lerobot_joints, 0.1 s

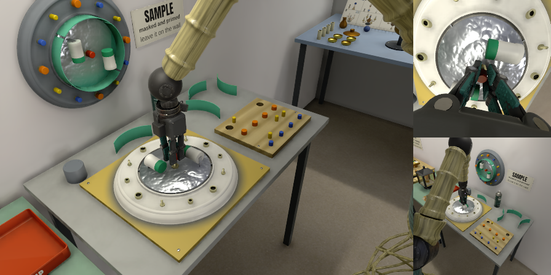R joints 133 11 8 101 -23 -36 -34, 761 -245 79, -1 0 -100, -76 65 1, 15. Torso joints 630. Base. Camera 577 494 691, 9 -80 -59, -100 -9 -3
{"j1.pos": 133.3, "j2.pos": 11.3, "j3.pos": 7.6, "j4.pos": 100.7, "j5.pos": -22.8, "j6.pos": -35.5, "j7.pos": -33.5, "grip.pos": 13, "t1.pos": 629.6, "forward.pos": 0.0, "left.pos": 0.0, "turn_left.pos": 0.0}

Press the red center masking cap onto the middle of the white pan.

{"j1.pos": 132.8, "j2.pos": 11.2, "j3.pos": 7.6, "j4.pos": 100.8, "j5.pos": -22.9, "j6.pos": -35.1, "j7.pos": -33.4, "grip.pos": 0, "t1.pos": 629.6, "forward.pos": 0.1, "left.pos": 0.0, "turn_left.pos": 0.0}
